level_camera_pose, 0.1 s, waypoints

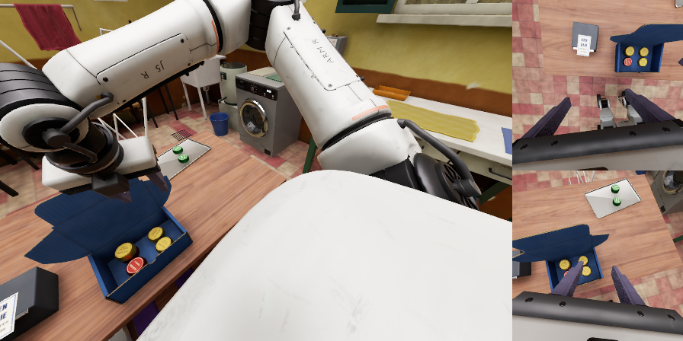R -255 302 255, -19 90 39, 91 1 42, 66. L -395 214 -10, 0 100 0, 54 0 84, 128. Base. Head -57 43. Camera 1366, 0 68 73, 100 0 0
R436575314481590539591501542066 L401554247500600500554500584128 B500500500 E500500

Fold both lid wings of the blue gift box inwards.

B488500449 E501500
